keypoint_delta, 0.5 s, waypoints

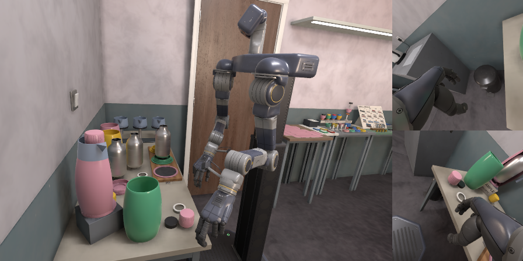R 77 557 948, 0 100 0, -58 0 -82, 59, tips 15 10 125, 23 84 125, 7 85 126, -10 40 66, -22 39 60. L 77 486 526, 1 100 0, 58 -1 81, 58, tips 15 -10 124, 24 -84 125, 6 -84 125, -10 -40 66, -21 -39 59. Base. Camera 635, 2 29 96, 100 -8 0

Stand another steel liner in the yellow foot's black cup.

R361420585522500484479500514t500498500i500501500m499501500l500500500 L500500500502500505497500497t500500500i500500500m500499500r500500500l500500500 B500500500
